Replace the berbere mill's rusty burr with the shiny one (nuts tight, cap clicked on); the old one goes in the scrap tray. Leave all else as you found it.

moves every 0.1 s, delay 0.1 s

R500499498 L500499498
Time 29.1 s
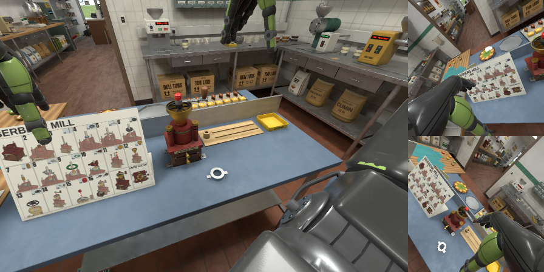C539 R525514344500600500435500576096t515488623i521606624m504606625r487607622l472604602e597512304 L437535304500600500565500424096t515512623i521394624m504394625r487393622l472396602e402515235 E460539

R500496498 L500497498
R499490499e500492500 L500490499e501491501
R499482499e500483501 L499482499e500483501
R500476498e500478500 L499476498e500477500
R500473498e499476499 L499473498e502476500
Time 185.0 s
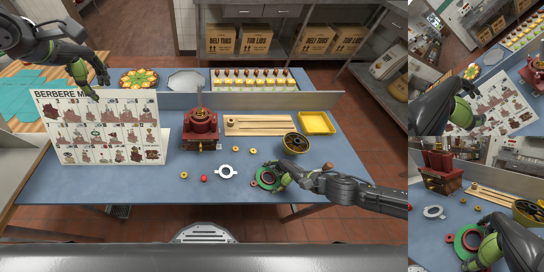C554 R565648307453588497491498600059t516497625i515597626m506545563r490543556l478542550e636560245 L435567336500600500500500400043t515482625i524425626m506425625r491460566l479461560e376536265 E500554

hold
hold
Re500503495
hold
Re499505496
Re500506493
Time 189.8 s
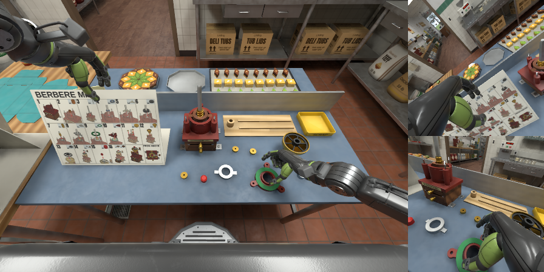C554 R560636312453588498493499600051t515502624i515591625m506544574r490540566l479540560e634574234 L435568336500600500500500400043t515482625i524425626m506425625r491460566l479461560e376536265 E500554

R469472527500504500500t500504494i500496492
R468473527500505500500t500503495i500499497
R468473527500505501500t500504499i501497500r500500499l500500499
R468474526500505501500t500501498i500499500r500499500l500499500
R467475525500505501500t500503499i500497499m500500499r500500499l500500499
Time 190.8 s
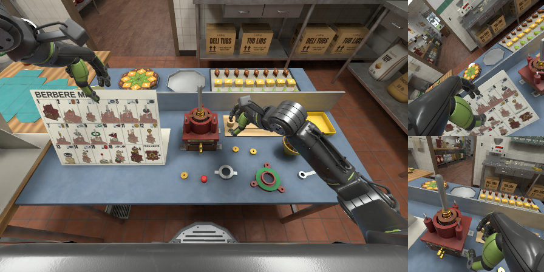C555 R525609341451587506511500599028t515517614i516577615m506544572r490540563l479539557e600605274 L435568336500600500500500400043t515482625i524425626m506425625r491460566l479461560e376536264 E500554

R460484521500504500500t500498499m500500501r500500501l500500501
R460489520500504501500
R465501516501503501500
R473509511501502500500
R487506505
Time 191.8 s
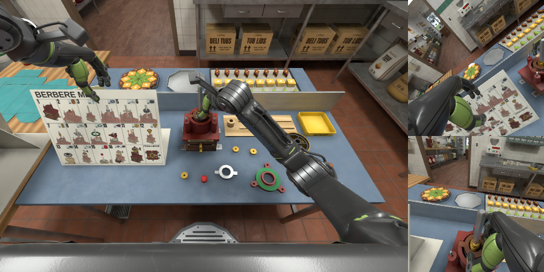C555 R500605355451587510520500598037t515511613i515583614m506543574r490540566l478539560e575604291 L435568336500600500500500400043t515482625i524425626m506425625r491460566l479461560e376536264 E500554

hold
R501500499
hold
R501499499
hold
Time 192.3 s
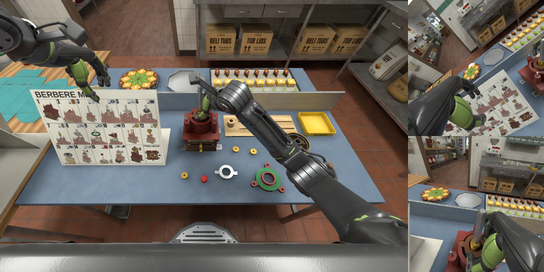C555 R500606355451587510520500598037t515511613i515583614m506543574r490540566l478539560e575604290 L435568336500600500500500400043t515482625i524425626m506425625r491460566l479461560e376536264 E500554

hold
R502507499500501501500
R503519499e506507492
R504522499
R503517499
R501509499
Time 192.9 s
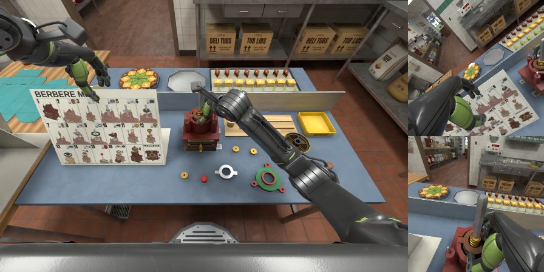C555 R501613355451586510520500598037t515511613i515583614m506543574r490540566l478539560e577606288 L435567336500600500500500400043t515482625i524425626m506425625r491460566l479461560e376536264 E500554

hold
Ri499501500
Rt499499501
Rt498500500i499499497
R501506499t499500500i501496494
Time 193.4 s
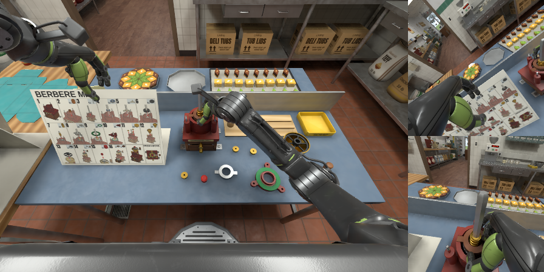C554 R501613355450586511520500598036t516511613i515582614m506543574r490540566l478539560e577607287 L435567336500600500500500400043t515482625i524425626m506425625r491460566l479461560e376536265 E500554

R501507499
Rt498502500i500499501
Rt498506500i500496503m500500499r500500499l501500499
R500506499t498511499i500491501m500500497r500500497l501500497
Rt498513499i501489499
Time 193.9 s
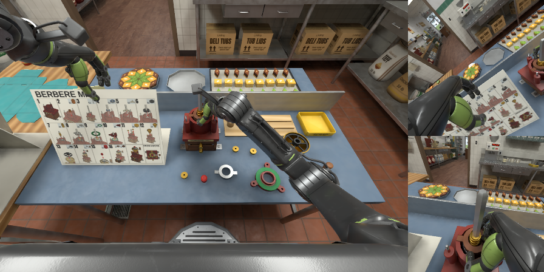C554 R501614356450586510520500598035t517512612i516580611m506543574r490540565l479539559e577607287 L435567336500600500500500400043t515482625i524425626m506425625r491460566l479461560e376536265 E500554

Rt498513498i501490497m500500497r500500497
Rm500500497r500500497l501500498
R501503498m500500497l501500498
R501499498m500500497r500500497l500500498
R501496499m500500497r500500497l500500498
R501493499
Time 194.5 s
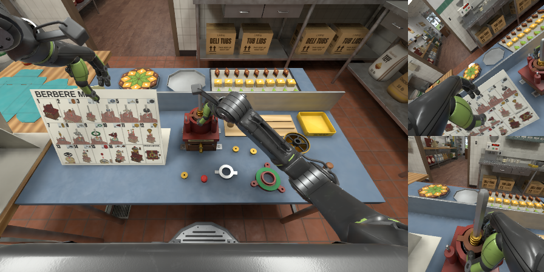C555 R501614355451586510520501598033t517513611i515579611m506544568r490540561l479539555e577607287 L435568336500600500500500400043t515482625i524425626m506425625r491460566l479461560e376536265 E500554

R501490498m500500497r500501497l500501498
R501487498
R501490499
Rt501511498m500501498r499501499l500501499
R501497499
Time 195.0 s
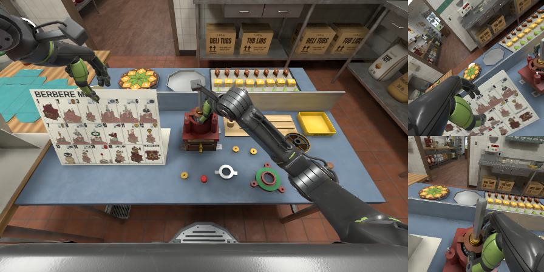C555 R501610355451586510521500598033t515513611i515580611m506544564r491541557l479540552e576606288 L435567336500600500500500400043t515482625i524425626m506425625r491460566l479461560e376536264 E500554

hold
Rt502511498r500502499l500501499
hold
R501493499
R501476499
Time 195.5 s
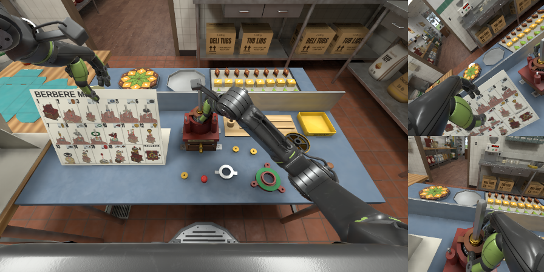C555 R501610355451586510520500598034t515513611i515580611m506545563r490543556l478542551e576606288 L435567336500600500500500400043t515482625i524425626m506425625r491460566l479461560e376536264 E500554

R501459499
R501451499e492477522
R501450499e495471525
R501449499e500463527
R503450499500501500500e499463524
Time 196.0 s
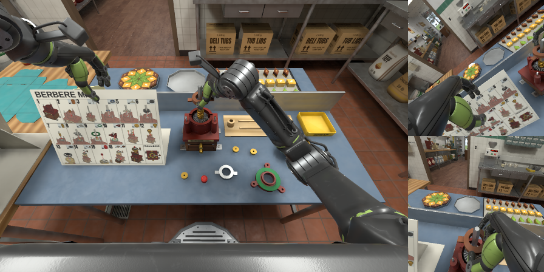C555 R501590355451586510521500598034t516513611i515580611m506545563r490543556l478542551e573596297 L435568336500600500500500400043t515482625i524425626m506425625r491460566l479461560e376536264 E500554

R510453499
R520462498500502500500
R536479497500505500500
R550495498500506500500
R555505499500507500500
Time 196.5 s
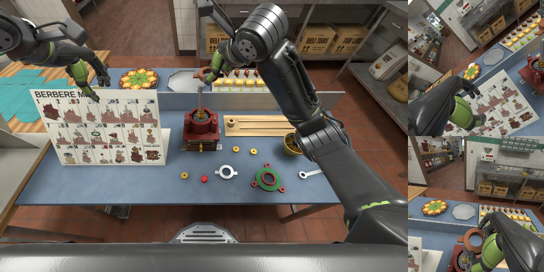C555 R510570355451586513525500597034t516513611i515580611m506545563r490543556l478542551e577583304 L435568336500600500500500400043t515482625i524425626m506425625r491460566l479461560e377536264 E500554

R555507500500508500500
R553509500500508500500
R552511501500509500500
R552513502500510500500
R552514502500510500500e531505474
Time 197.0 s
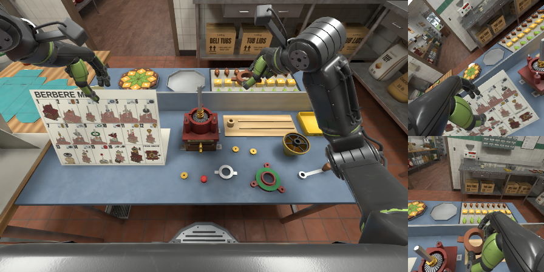C555 R538575355454586520539500592034t516513611i515580611m506545563r490543556l478542551e595588293 L435568336500600500500500400043t515482625i524425626m506425625r491460566l479461560e376536264 E500554

R552515502500510500500t502512498
R551515503500510500500
R550516504500511500500
R550517505500511499500
R550518505500511499500
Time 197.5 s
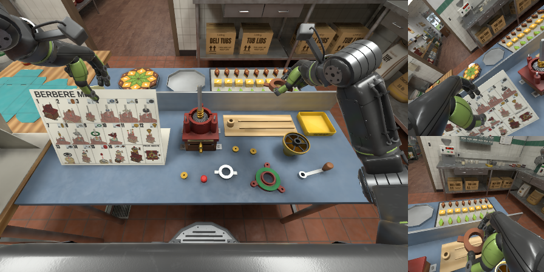C555 R566584358458586528556500583034t516513611i515580611m506545563r490543556l478542551e610591278 L435567336500600500500500400043t515482625i524425626m506425625r491460566l479461560e376536264 E500554

R549518505500511500500
R548519506500511500500e507506480
R548520506500511500500
R547521507500511499500
R547522507500510499500
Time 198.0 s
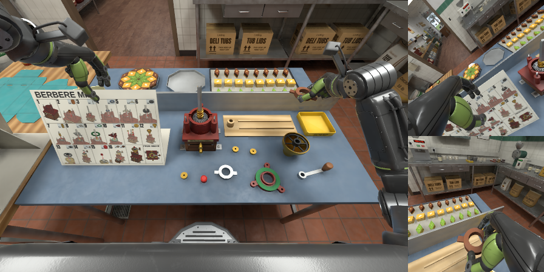C555 R593595362464586536572501570034t516513611i515580611m506545563r490543556l478542551e616594266 L435568336500600500500500400043t515482625i524425626m506425625r491460566l479461560e376536264 E500554

R546523507500510500500
R546524508501510500500
R544524509501509499500
R543526509500508499500
R542527509500508499500
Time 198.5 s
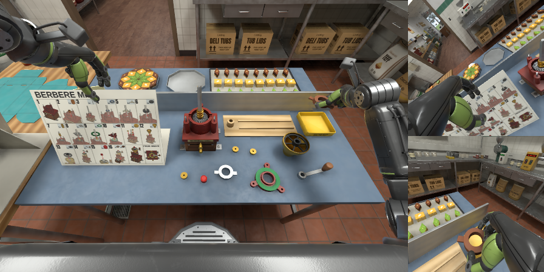C555 R618609367472587541583500556034t516513611i515580611m506545563r490543556l478542551e617595262 L435568336500600500500500400043t515482625i524425626m506425625r491460566l479461560e376536264 E500554

R537529509500507500500
R527532507501506500500
R516534505501504499500
R506534502e493507502
R500527500e495506500
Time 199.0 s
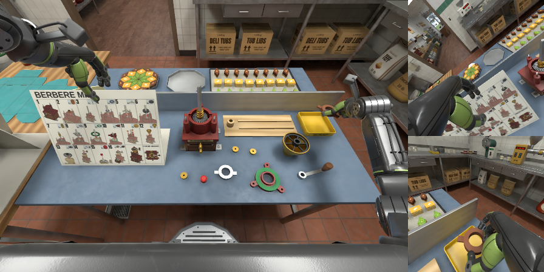C555 R637627372477587544589500546034t516513611i515580611m506545563r490543556l478542551e614598264 L435568336500600500500500400043t515482625i524425626m506425625r491460566l479461560e376536264 E500554

R498514499
hold
R499497499
hold
hold
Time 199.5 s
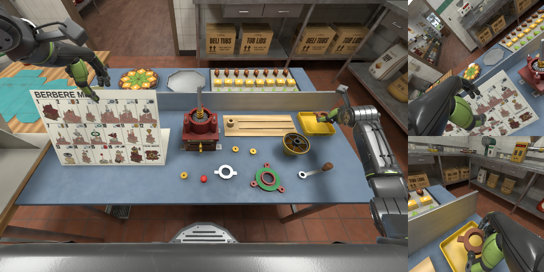C555 R637635372477587544589500546034t516513611i515580611m506545563r490543556l478542551e613600263 L435568336500600500500500400043t515482625i524425626m506425625r491460566l479461560e376536264 E500554

hold
R498497499
R498496499
hold
hold
R499509503
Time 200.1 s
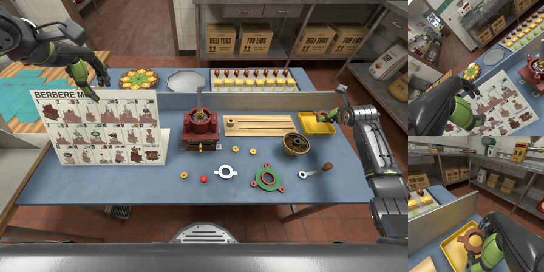C555 R636634372477587544589500546034t516513611i515580611m506545563r490543556l478542551e613600263 L435568336500600500500500400043t515482625i524425626m506425625r491460566l479461560e376536264 E500554

R499520505
R498526504
R500524501
R499520499
R500514498
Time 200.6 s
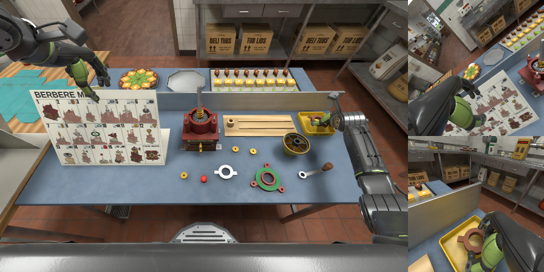C555 R636645374477587544589500546034t516513611i515580611m506545563r490543556l478542551e609602266 L435568336500600500500500400043t515482625i524425626m506425625r491460566l479461560e376536264 E500554

R499507498
hold
R500498499
hold
hold
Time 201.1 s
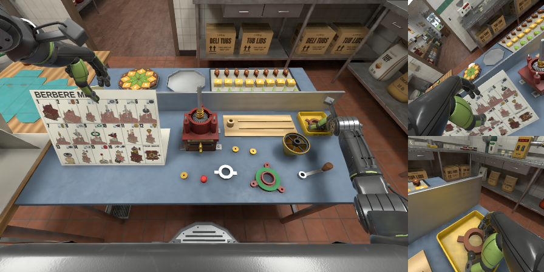C555 R636650374477587544589500546034t516513611i515580611m506545563r490543556l478542551e607603266 L435568336500600500500500400043t515482625i524425626m506425625r491460566l479461560e376536264 E500554

R500499499
R500500499
R499500499
hold
hold
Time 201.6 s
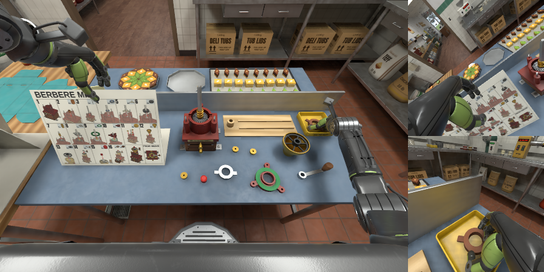C555 R636650374477587544589500546034t516513611i515580611m506545563r490543556l478542551e607603266 L435568336500600500500500400043t515482625i524425626m506425625r491460566l479461560e376536264 E500554

hold
R500499499
R500501499
hold
hold
Rt501508499i501492499
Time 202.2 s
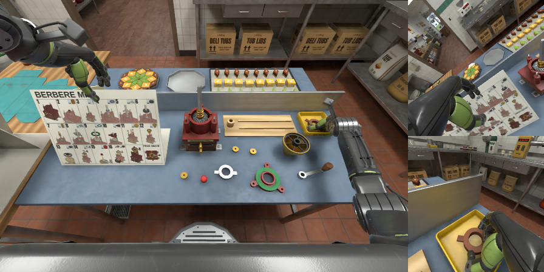C555 R636651374477587545589500546034t517513611i515580611m506545563r490543556l478542551e607603267 L435568336500600500500500400043t515482625i524425626m506425625r491460566l479461560e376536264 E500554

Rt500503500i500497500
Rt500499502i500501502
Rt500497505i500503505
hold
Rt499499503
Rt498500501m500500501
Ri500500501
Rt499499500
R500498499
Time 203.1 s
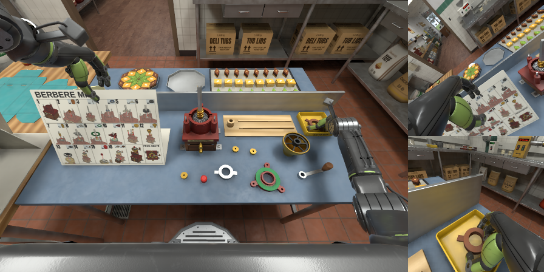C555 R636651374477587545589500546038t517511616i515583616m506545564r490543556l478542551e607603267 L435568336500600500500500400043t515482625i524425626m506425625r491460566l479461560e376536264 E500554

R500495499
R500490500t500499500
R500485500m500499502r500498502l500499502
R500479499i500501500m500499505r500499504l500499503
R500474499t499500500m500500506r500497505l501498506
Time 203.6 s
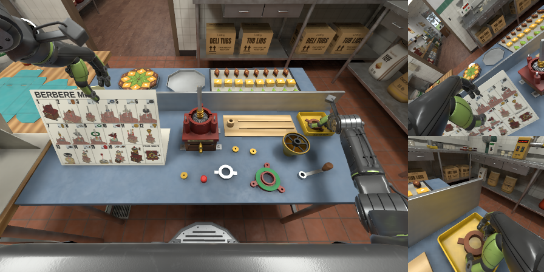C555 R636646374477587545589500546039t516510616i515583617m506544565r490542557l478541552e608603266 L435568336500600500500500400043t515482625i524425626m506425625r491460566l479461560e376536264 E500554

R499468499m500500506r500499506l500499504
R500466500m500500505l500500503
R500478500m500500504r500500504l500500502
R500492499
Rr500500502
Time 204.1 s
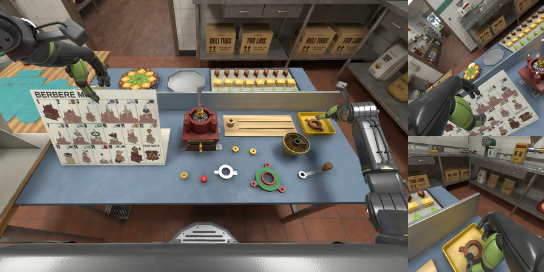C555 R636633374477587544589500546039t515510616i515584617m506544573r490540564l478540557e611600266 L435568336500600500500500400043t515482625i524425626m506425625r491460566l479461560e376536264 E500554

Rl501500501
Rr500500501
hold
Rl500499501
R500499499
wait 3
B501500495
B503500482
B505500464
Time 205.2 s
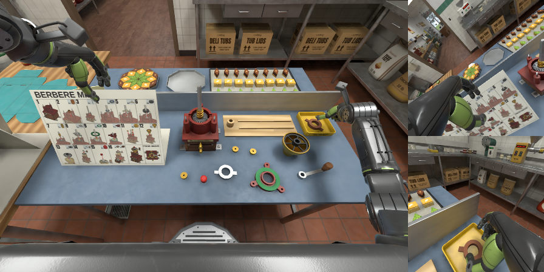C555 R637633374477587545589500546039t515510616i515584617m506544574r490540566l479539559e611599266 L435568336500600500500500400043t515482625i524425626m506425625r491460566l479461560e376536264 E500554

B507500449
B508500442
B508500443
B507500451
B505500467
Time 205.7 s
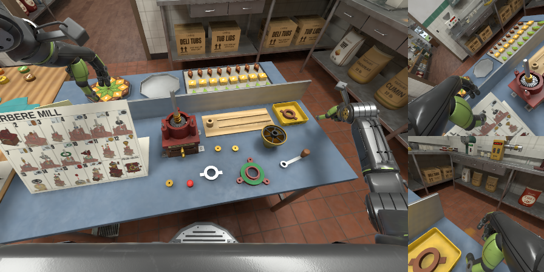C555 R637633374477587544589500546039t515510616i515584617m506544574r490540566l479539559e611599266 L435568336500600500500500400043t515482625i524425626m506425625r491460566l479461560e376536264 E500554

B502500486
hold
hold
hold
hold
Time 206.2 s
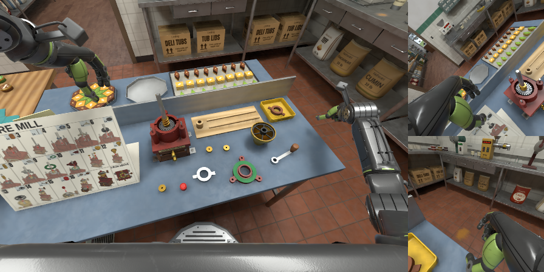C555 R637633374477587545589500546039t515510616i515584617m506544574r490540566l479539559e612600266 L435567336500600500500500400043t515482625i524425626m506425625r491460566l479461560e376536264 E500554

hold
hold
hold
hold
R486489492500497500500t500499501i500501501
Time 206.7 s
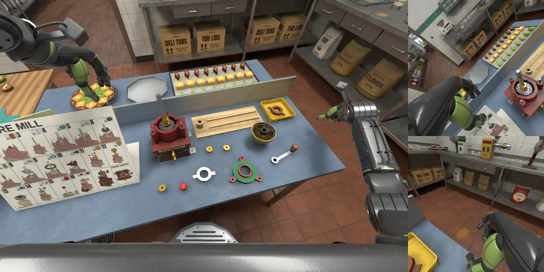C555 R636633374477587544589500546039t515510616i515584617m506544574r490540566l479539559e611599266 L435568336500600500500500400043t515482625i524425626m506425625r491460566l479461560e376536264 E500554

R470480485500495500500
R460479480500493500500i500501500
R455483477500492500500
R453486477500491500500
R452488477500490501500
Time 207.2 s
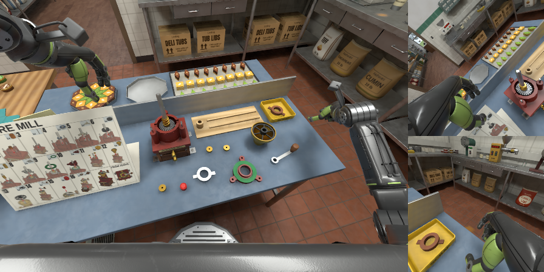C555 R618625365473587542583499555041t515509617i515585617m506544574r490540566l479539559e613602257 L435568336500600500500500400043t515482625i524425626m506425625r491460566l479461560e376536264 E500554

R452490477500489501500e504502484
R452491476500488501500
R452492476499488501500
R452492476499488500500
R451493476500487500500
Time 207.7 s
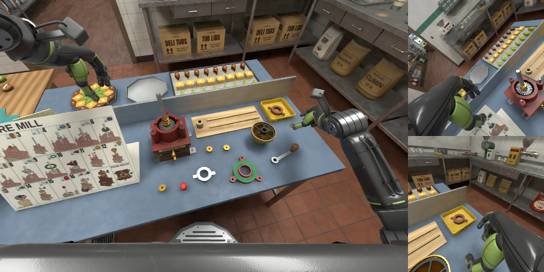C555 R592620353465587535570499571041t515509617i515585617m506544574r490540566l479539559e614604249 L435567336500600500500500400043t515482625i524425626m506425625r491460566l479461560e376536264 E500554

R451494476500487501500
R452495477500487501500
R452496477500487500500e496503500
R452496477499487500500
R452497477499487501500
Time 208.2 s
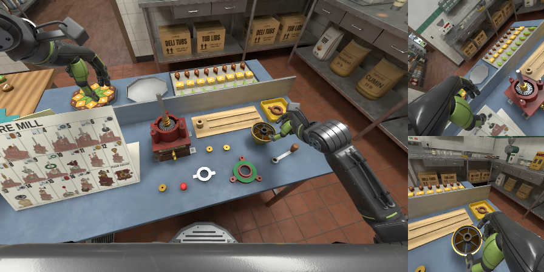C555 R565618340458587526552499586041t515509617i515585617m506544574r490540566l479539559e612606247 L435567336500600500500500400043t515482625i524425626m506425625r491460566l479461560e376536265 E500554

R452499476500487501500
R452500476500487500500
R452501477500488500500
R452503477500488500500
R453506477500488500500
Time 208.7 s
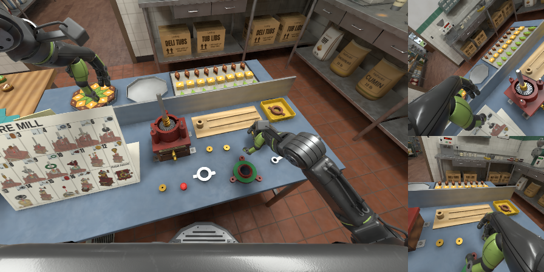C555 R539618327453587515530500595041t515509617i515585617m506544574r490540566l479539559e605612249 L435568336500600500500500400043t515482625i524425626m506425625r491460566l479461560e376536265 E500554

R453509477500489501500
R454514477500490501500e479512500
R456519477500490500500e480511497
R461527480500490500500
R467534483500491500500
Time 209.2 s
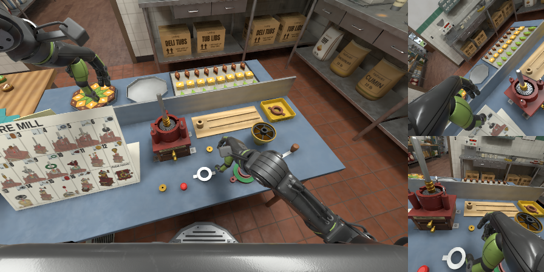C555 R514626315451587506511500599041t515509617i515585617m506544574r490540566l479539559e593619250 L435568336500600500500500400043t515482625i524425626m506425625r491460566l479461560e376536265 E500554

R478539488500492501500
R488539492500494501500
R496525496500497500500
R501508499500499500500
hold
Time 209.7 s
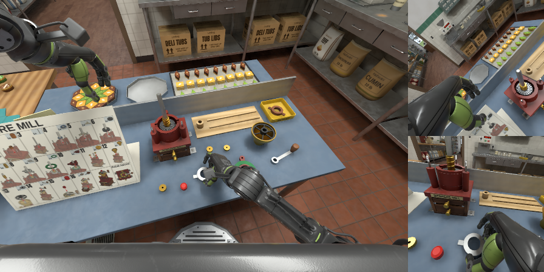C554 R505643311450587500500500600041t515509617i515585617m506544574r490540566l479539559e590622244 L435568336500600500500500400043t515482625i524425626m506425625r491460566l479461560e376536265 E500554

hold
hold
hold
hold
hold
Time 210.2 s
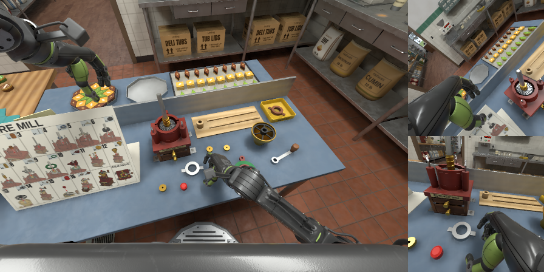C555 R505643311450587500500500600041t515509617i515585617m506544574r490540566l479539559e590622244 L435568336500600500500500400043t515482625i524425626m506425625r491460566l479461560e376536265 E500554

hold
R489501505500503500500
R477504511500506500500
R471505513500506500500
R473504513501506500500e467508509
R484502508501504500500
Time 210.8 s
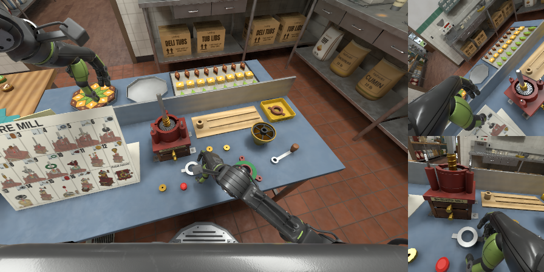C554 R497645315450587503506500600041t515509617i515585617m506544574r490540566l479539559e579625246 L435568336500600500500500400043t515482625i524425626m506425625r491460566l479461560e376536265 E500554

hold
hold
hold
R501507499500503500500
R501514499500505500500
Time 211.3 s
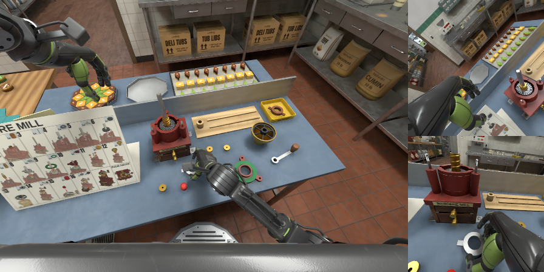C555 R492646317450587505510500600041t515509617i515585617m506544574r490540566l479539559e574626247 L435568336500600500500500400043t515482625i524425626m506425625r491460566l479461560e376536265 E500554

R501514498
R502510499500501500500
R502505499
hold
hold
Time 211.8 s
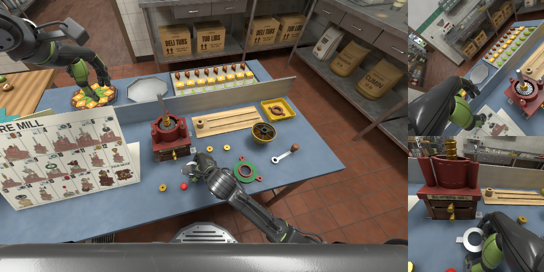C554 R493651317451587507514500599041t516508616i515585617m506544574r490540566l479539559e573627244 L435568336500600500500500400043t515482625i524425626m506425625r491460566l479461560e376536265 E500554

Rt498500500
Rt498503496i500495493
Rt500510492i501492494
R501499499t499506499i500495500m500500499r500500499l500500499
Rt500508501i501493503m500500497r500500497l501500497
Rt500509502i501488501
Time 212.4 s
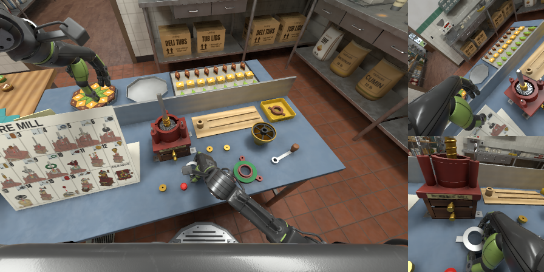C555 R493652317451587507514500599035t515513613i515582614m506544573r490540566l478539559e573627244 L435568336500600500500500400043t515482625i524425626m506425625r491460566l479461560e376536265 E500554

Rt501510500m500500497r500500497
Rt501510498i501488497m500500497r500500497l501501498
Rm500500497l501501498
Rm500500497r500500497l500500498
Ri502489497m500500497r500500497l500500498
hold
R501498499t501511498m500500497r500501497l500501498
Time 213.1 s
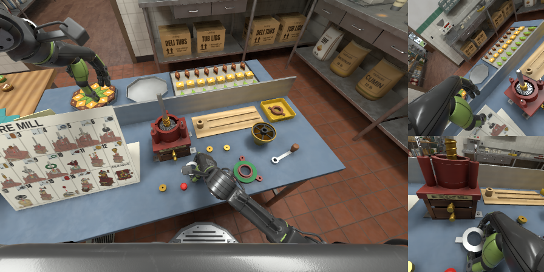C555 R493651317451587507514500599033t515513614i515580615m506544567r490540560l479540554e573627244 L435568336500600500500500400043t515482625i524425626m506425625r491460566l479461560e376536265 E500554

R501492498
R501484497
R502475495m500501498r499501499l500501499
R503468493e499499506
R502462493e496499510
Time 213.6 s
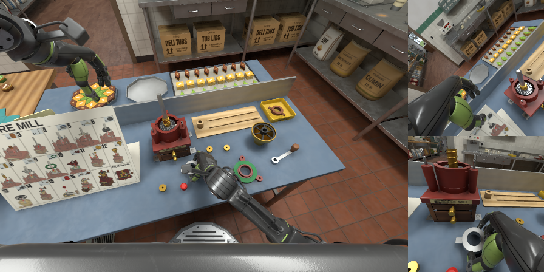C555 R493646316451587507515500599033t515513614i515580614m506544564r490541557l479541552e573627244 L435568336500600500500500400043t515482625i524425626m506425625r491460566l479461560e376536265 E500554

R502459494r500502499e497498520
R501456497e499495532
R501455499e500490541
R501457499e493490537
R501462499e487493528
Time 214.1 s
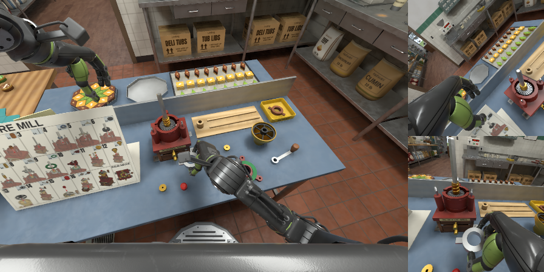C555 R494624314451587508515500599034t515513614i515580614m506545563r490543556l478541551e572625257 L435568336500600500500500400043t515482625i524425626m506425625r491460566l479461560e376536265 E500554

R500476499e489496516
Re495498506
R501498499
hold
B500500501
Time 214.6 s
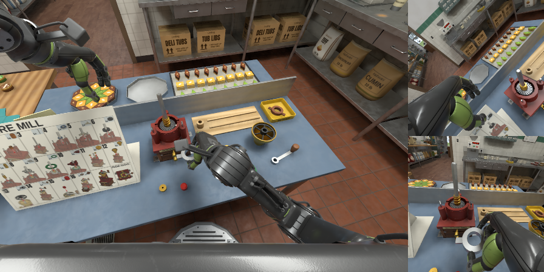C555 R494614314451587507514500599034t515513614i515580614m506545563r490543556l478541551e568623264 L435568336500600500500500400043t515482625i524425626m506425625r491460566l479461560e377536265 E500554

B500500510
B499500527
Rt502510499 B498501544
B498501555
B499501559
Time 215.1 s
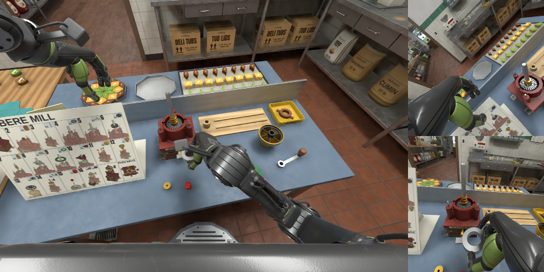C555 R493614313451587507514500599034t515513614i515580614m506545563r490543556l478541551e568623264 L435568336500600500500500400043t515482625i524425626m506425625r491460566l479461560e376536264 E500554

B499501556
B499501545
B499500528
B499500511
hold
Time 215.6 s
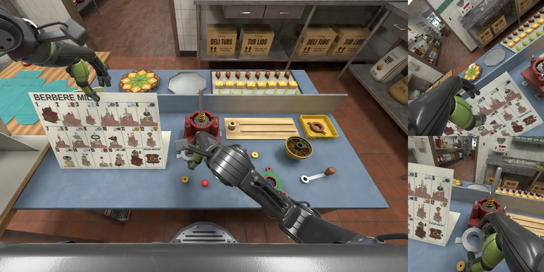C555 R494614314451587507514500599034t515513614i515579614m506545563r490543556l478541551e569623264 L435568336500600500500500400043t515482625i524425626m506425625r491460566l479461560e377536265 E500554

hold
hold
hold
hold
hold
